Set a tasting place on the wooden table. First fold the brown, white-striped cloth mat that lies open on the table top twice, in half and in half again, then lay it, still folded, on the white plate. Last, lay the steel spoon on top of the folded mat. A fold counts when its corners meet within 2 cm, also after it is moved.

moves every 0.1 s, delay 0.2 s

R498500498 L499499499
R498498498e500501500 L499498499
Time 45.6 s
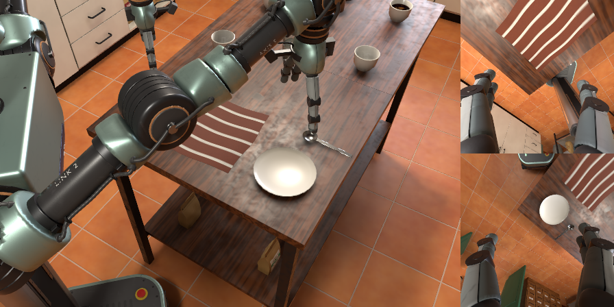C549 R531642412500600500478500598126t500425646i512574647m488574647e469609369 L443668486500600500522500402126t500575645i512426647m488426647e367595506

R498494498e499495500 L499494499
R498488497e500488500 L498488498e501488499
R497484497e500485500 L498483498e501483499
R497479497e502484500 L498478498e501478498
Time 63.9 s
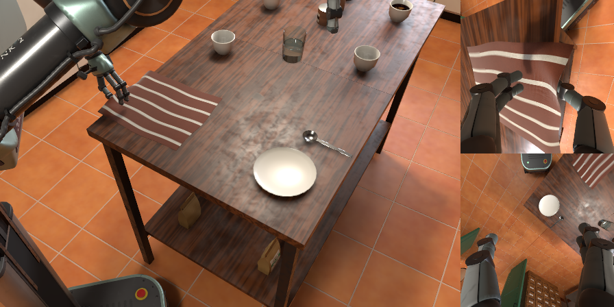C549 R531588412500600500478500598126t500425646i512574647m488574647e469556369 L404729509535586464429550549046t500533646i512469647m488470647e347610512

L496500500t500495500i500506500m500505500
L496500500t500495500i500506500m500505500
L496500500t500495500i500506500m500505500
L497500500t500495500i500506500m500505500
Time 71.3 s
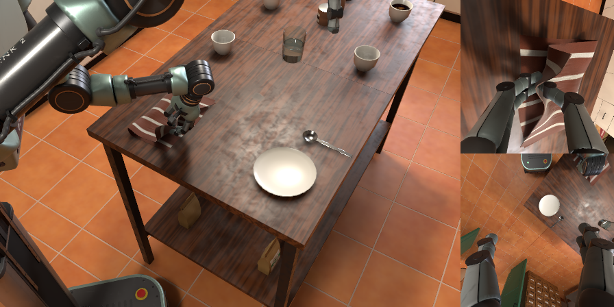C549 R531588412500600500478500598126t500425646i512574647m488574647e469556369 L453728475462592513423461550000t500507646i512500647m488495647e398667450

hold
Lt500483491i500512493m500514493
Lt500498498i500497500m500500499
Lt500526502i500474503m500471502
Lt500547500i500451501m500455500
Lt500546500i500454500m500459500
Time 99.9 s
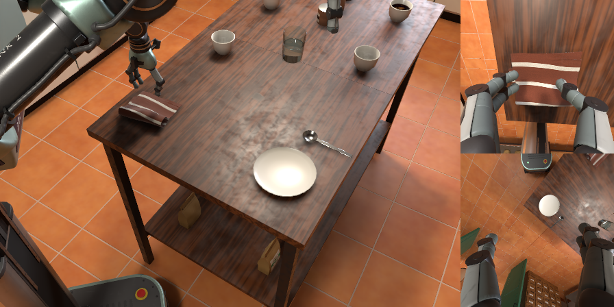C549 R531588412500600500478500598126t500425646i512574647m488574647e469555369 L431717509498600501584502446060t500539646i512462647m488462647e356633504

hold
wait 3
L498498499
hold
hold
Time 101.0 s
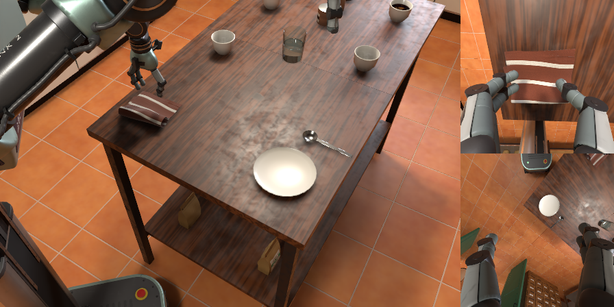C549 R531588412500600500478500598126t500425646i512574647m488574647e469555369 L432716507500600499584500446060t500539646i512462647m488462647e356634504

L491501501497509498500t500495500i500504500m500504500
L491501501497509498500t500493498i500504499m500505499
L491502501497508498500t500495500i500504500m500504500
L491501501497508498500t500495498i500504499m500504499
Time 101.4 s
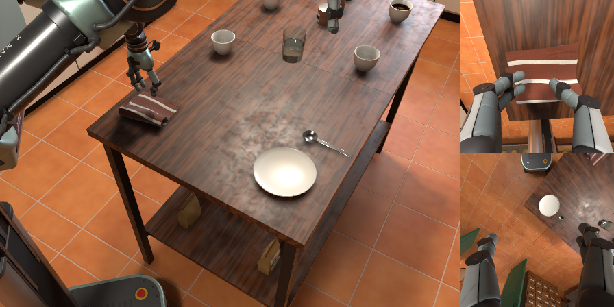C549 R531588412500600500478500598126t500425646i512574647m488574647e469555369 L429717508502600496578496438037t500528646i512473647m488473647e355628507

L490501501496509498500t500490497i500508498m500508498
L490501501496509498500t500498500i500501500m500501500
L491502501496508498500t500495499i500504499m500504499
L491502501497508498500t500504502i500499501m500499501
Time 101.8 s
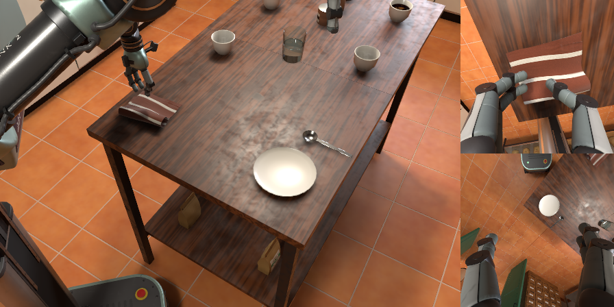C549 R531588412500600500478500598126t500425646i512574647m488574647e469555369 L426719509503599491570491429027t500521644i512477646m488478646e354622510

L491501502497508499500
L491501501496508499500
L491501501496508498500
L491501501496508498500t500501500
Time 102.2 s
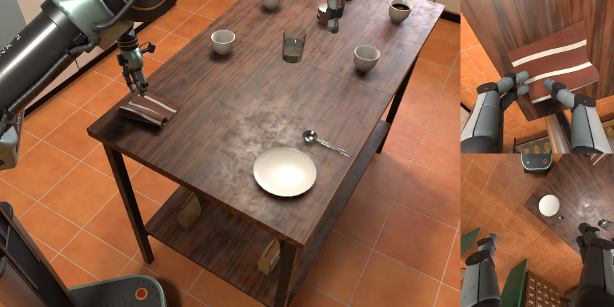C549 R531588412500600500478500598126t500425646i512574647m488574647e469555369 L423720509504599485560485422024t500520645i512479646m488479646e354617512

L491501501496509498500
L490501501497509498500
L490501501497508498500
L491501501497508498500
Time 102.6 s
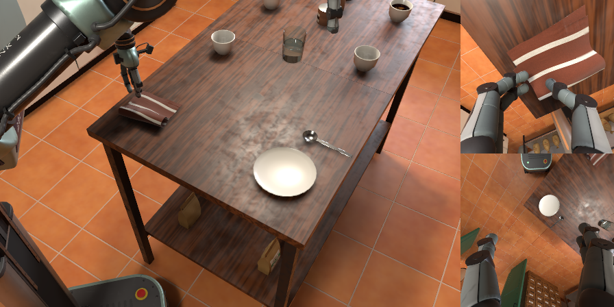C549 R531588412500600500478500598126t500425646i512574647m488574647e469555369 L419721510505598478550479416027t500522645i512478646m488479646e355614514

L491501501497508497500
L491502501497508497500
L491503502498508497500
L493506501499506497500
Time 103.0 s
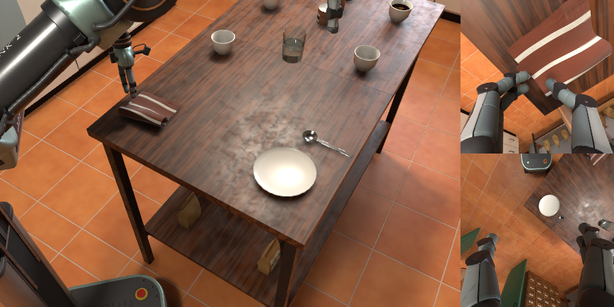C549 R531588412500600500478500598126t500425646i512574647m488574647e469555369 L416722511505596473539474412027t500522645i512478646m488479646e355612514

L494509500500504497500
L496511498500503497500
L498511498
L499510499501500499500
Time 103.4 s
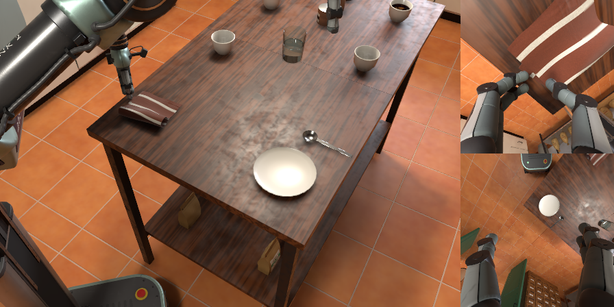C549 R531588412500600500478500598126t500425646i512574647m488574647e469555369 L413726512507595471529470409027t500522645i512478646m488479646e352617511

L499509499502500500500
L500506497507500502500
L500503496513500504500
L500503495516500505500
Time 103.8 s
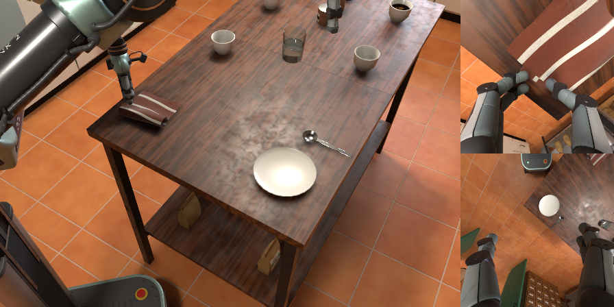C549 R531588412500600500478500598126t500425646i512574647m488574647e469555369 L413730512508596472528471409027t500522645i512479646m488479646e351622508

L500504496516500504500i500498502
L500503497510499503500i500497502m500499501
L499502498504499501500m500498501
Li500496502
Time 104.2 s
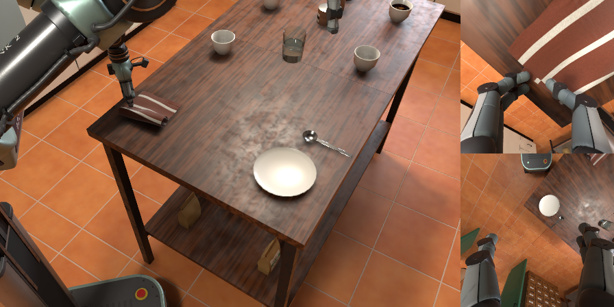C549 R531588411500600500478500598126t500425646i512574647m488574647e469555369 L413731511502600491529491405025t500522645i512481645m488480646e348626505

Li500496502
hold
Lt500501501i500495503
L499502499500501500500t500507501i500489503m500493501
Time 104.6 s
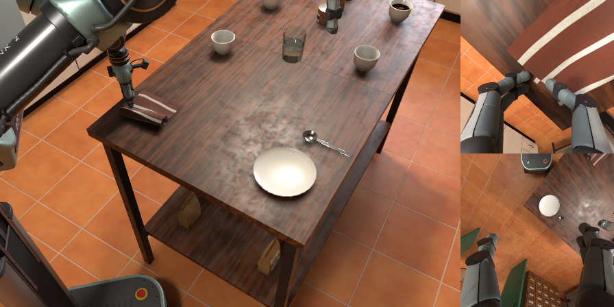C549 R531588411500600500478500598126t500425646i512574647m488574647e469555369 L413731511502600495530495405025t500522645i512480646m488479647e348627504

L498502498500505500500t500517500i500478502m500483500
L497502497500509500500t500522499i500473501m500478499
L497502498500511501500t500520499i500472501m500479499
L496502498500510501500t500507500i500475500m500484499
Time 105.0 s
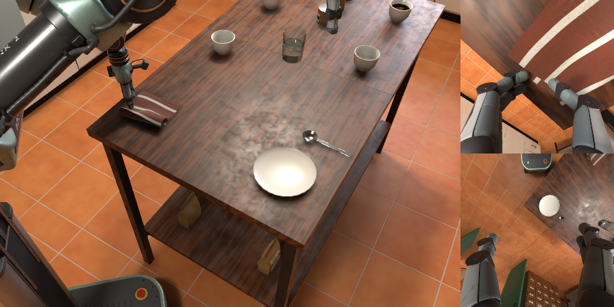C549 R531588411500600500478500598126t500425646i512574647m488574647e469555369 L413731510502600496525495403040t500531646i512475646m488471647e348627504

L496502498500509501500t500498501i500479500m500498500
L496503498500508500500t500494500i500501500m500505500
L496502497500507500500t500490499i500513500m500512500
L496502497499507500500t500486498i500520499m500515499
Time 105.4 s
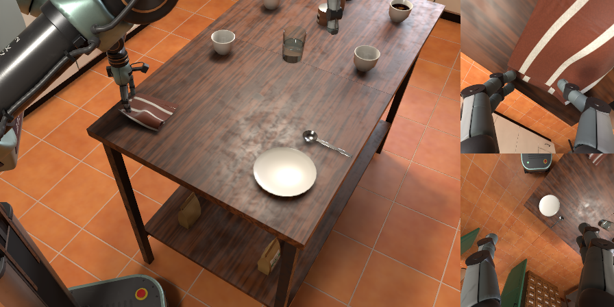C549 R531588411500600500478500598126t500425646i512574647m488574647e469555369 L413731509500600497511497401067t500541646i512458646m488455646e347627504

L497502496499507501500t500486498i500520499m500513499
L497501495499506501500m500509499
L497501495499504501500t500496500i500509500m500506500
L496500496499503500500i500506501
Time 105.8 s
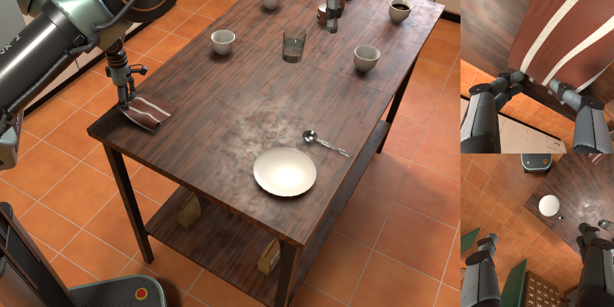C549 R531588412500600500478500598126t500425646i512574647m488574647e469555369 L412731509500600497501497400038t500527644i512473645m488470645e347627503

L497500497t500501501i500504501m500501501
L497499498
L498494499t500501501
L499488499500500501500i500501501
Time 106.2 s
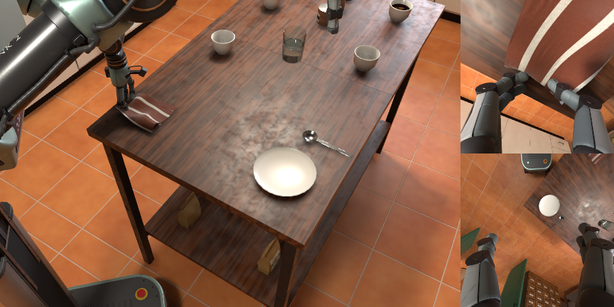C549 R531588411500600500478500598126t500425646i512574647m488574647e469555369 L412731508500600497498497400033t500526644i512478645m488474646e346627503

L500480498501500504500t500501501
L500475498501499507500
L502475498502497509500t500509500i500486500m500492500
L504479498502494510500t500511500i500483500m500489500
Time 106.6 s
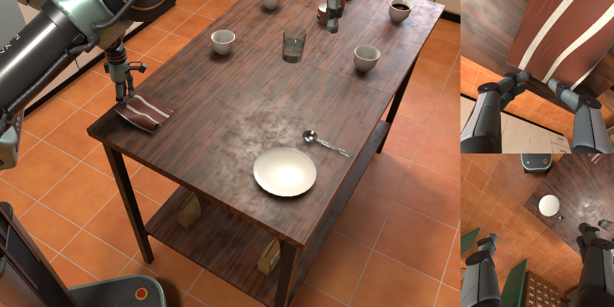C549 R531588412500600500478500598126t500425646i512574647m488574647e469555369 L411724508495600498498498400034t500527645i512479646m488474646e350619509

L506487498502490508500i500485500
L507493498502487505500
L507497498503486502500
L507497498503486500500
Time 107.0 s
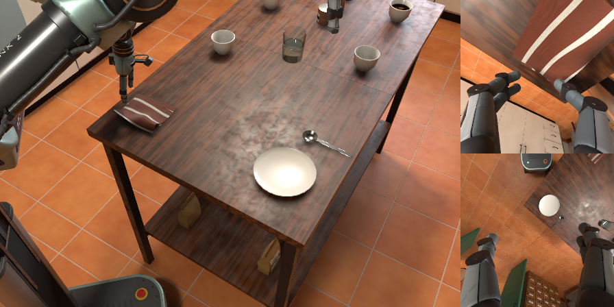C549 R531588412500600500478500598126t500425646i512574647m488574647e469555369 L413719508485599499509500400055t500537645i512465646m488464646e352622509

L507497499503486498500
L508497499502485496500
L508497498502485496500
L507497498502486496500
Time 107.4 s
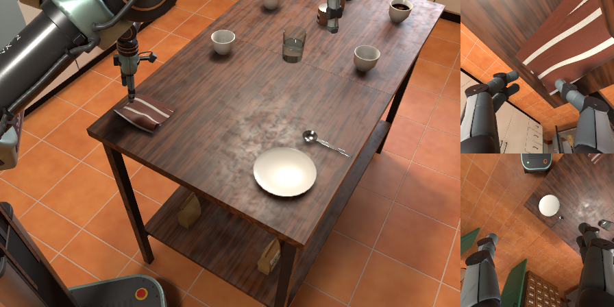C549 R531588412500600500478500598126t500425646i512574647m488574647e469555369 L417718507486599500529504405058t500538645i512463646m488463646e353627507

L507497498501486496500
L507497498501485496500
L507497498501485497500
L508497498502485497500
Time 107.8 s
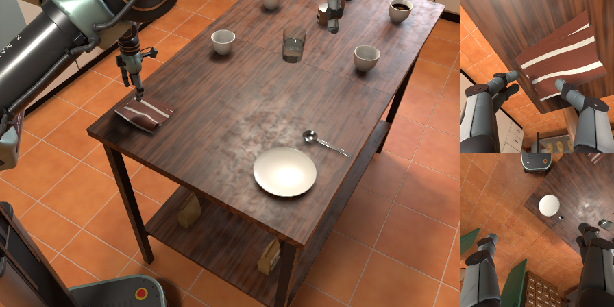C549 R531588412500600500478500598126t500425646i512574647m488574647e469555369 L421717507492600499551503414058t500538645i512463646m488463646e353625508

L508497498501485497500
L508497498501485497500
L507497499501485498500
L508497498501485498500
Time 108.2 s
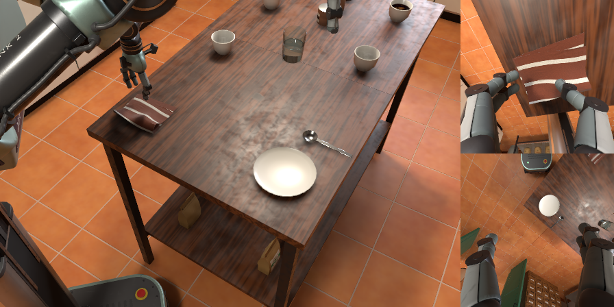C549 R531588412500600500478500598126t500425646i512574647m488574647e469555369 L425717507496600499569502428058t500538645i512463646m488463646e354626507

L508497498501485498500
L508497498501485499500
L508497498500485499500
L507497498500485499500
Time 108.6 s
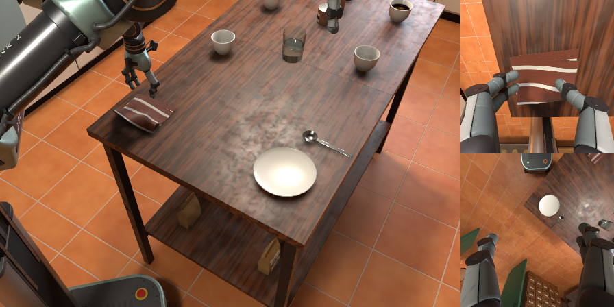C549 R531588412500600500478500598126t500425646i512574647m488574647e469555369 L428716506498600500581501442058t500538645i512463646m488463646e354628506

L505497498500488499500
L504497498500492499500
hold
L500499499501499500500
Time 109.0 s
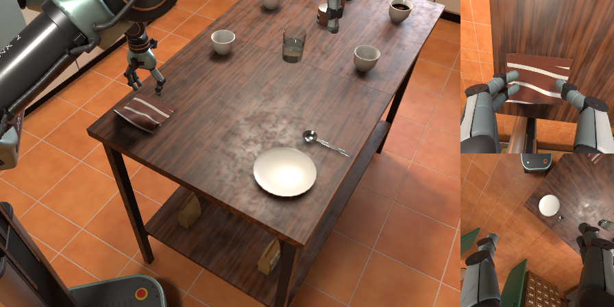C549 R531588412500600500478500598126t500425646i512574647m488574647e469555369 L431715506500600499591500459058t500538645i512463646m488463646e355631505

L499499499
hold
L499498499500501500500t500495500i500505500m500505500
L500500499500504500500t500488500i500512500m500512500
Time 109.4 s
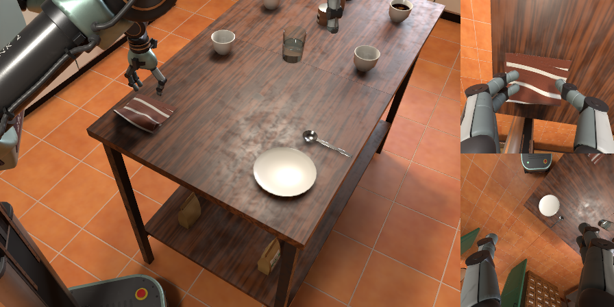C549 R531588412500600500478500598126t500425646i512574647m488574647e469555369 L431715506500600500592500461058t500538645i512463646m488463646e356633504

L502501498500508500500t500488500
L503501497500512500500t500496500i500503500m500503500
L503501496499515499500t500495499i500504500m500504500
L504502496499516499500t500497500i500504500m500503500
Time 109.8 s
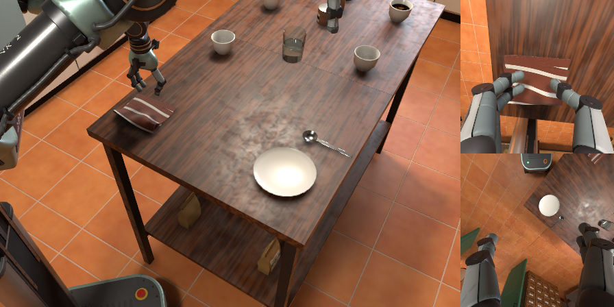C549 R531588412500600500478500598126t500425646i512574647m488574647e469555369 L432716506499600500589500454038t500528645i512473646m488473646e356634503

L504502497500516500500t500495499i500504499
L504502497500516500500t500490497i500508498m500507498
L503502497500516500500t500499500i500501500m500501500
L504502496499516499500t500495499i500505499m500505499
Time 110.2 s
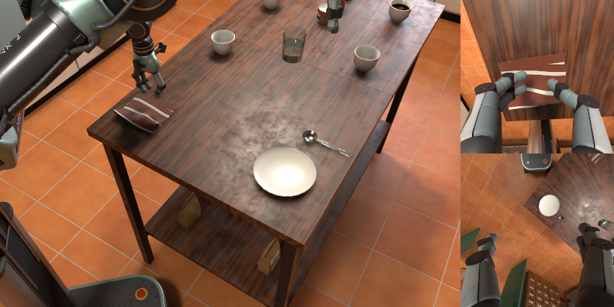C549 R531588412500600500478500598126t500425646i512574647m488574647e469555369 L434717505500600499576500435031t500524645i512476646m488475646e357638501

L504502496499516499500t500504502i500498501m500497501
L503502497500516500500m500499501
L503502497500516500500
L504502496500515500500
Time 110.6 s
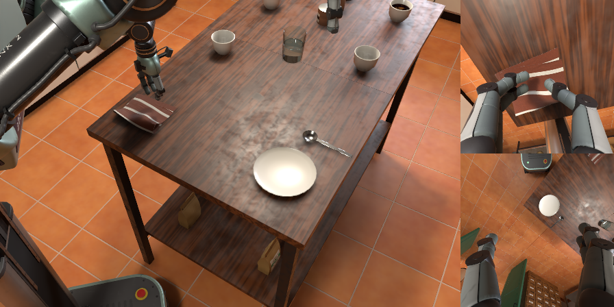C549 R531588412500600500478500598126t500425646i512574647m488574647e469555369 L436719504500600498556498417027t500522645i512478646m488477646e359642498

L504502497500515500500
L504502497500516500500
L504502497499516499500
L504502496499516499500
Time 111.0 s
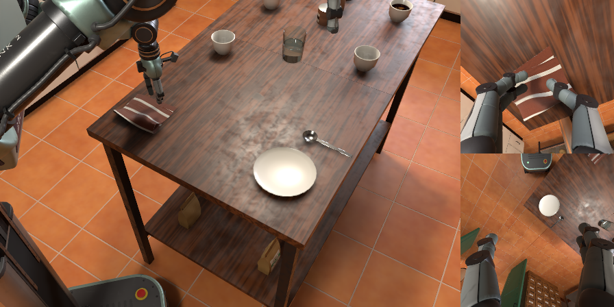C549 R531588412500600500478500598126t500425646i512574647m488574647e469555369 L438720503499600498539498408029t500523645i512477646m488476646e360645495

L504502496500516499500
L504502497500516500500
L504502497500516500500
L504502497500515500500
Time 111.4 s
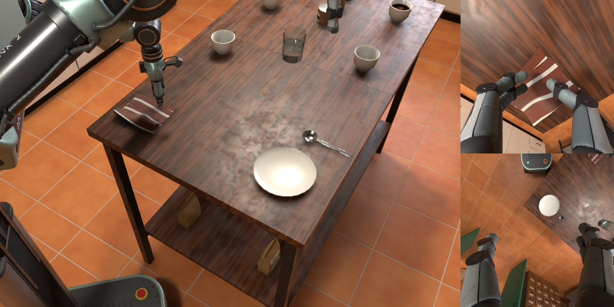C549 R531588412500600500478500598126t500425646i512574647m488574647e469555369 L440721502500600497516497401030t500524645i512477646m488477646e362648493

L504502496500515500500
L503502496499516500500
L503501497499516499500
L504502497500516499500
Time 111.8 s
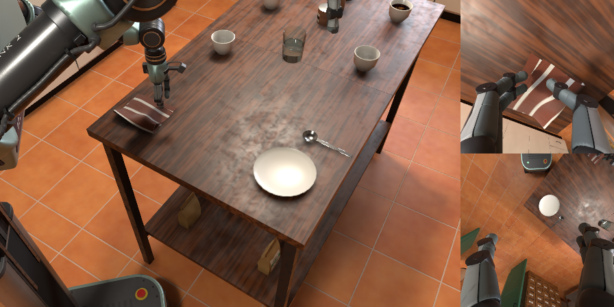C549 R531588412500600500478500598126t500425646i512574647m488574647e469555369 L442723501499600496494496400030t500524645i512477646m488477646e365651490

L504502497500515500500
L504504496500515500500
L504507497500513500500
L502512498500509500500
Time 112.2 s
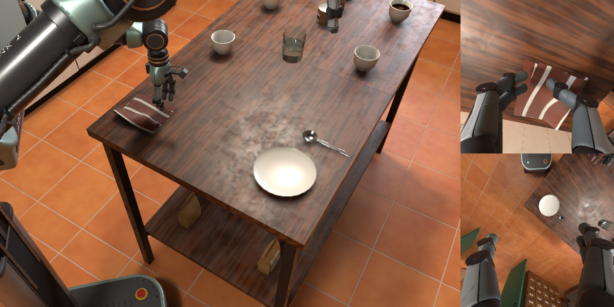C549 R531588412500600500478500598126t500425646i512574647m488574647e469555369 L444724500498600496472495404030t500524645i512477646m488477646e367653488

L500514498
L499514499
L499511499
L499506499
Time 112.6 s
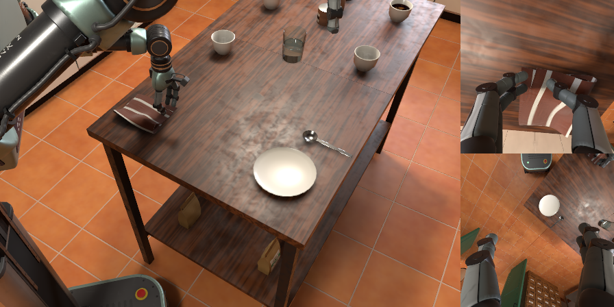C549 R531588412500600500478500598126t500425646i512574647m488574647e468555369 L445729500498600496462495408030t500524645i512477646m488477646e370656484

hold
Li500499501
L499504498499500500500m500500501
Lt500501500
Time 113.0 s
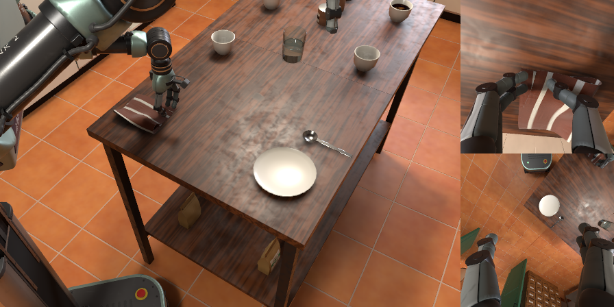C549 R531588411500600500478500598126t500425646i512574647m488574647e469555369 L445731500498600496462496408029t500524645i512478646m488477646e370657483

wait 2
L499504500t500496500i500503501m500503501
L499503501i500504501
L500503502498500501500m500503501
L500504502t500495500i500504500m500504500
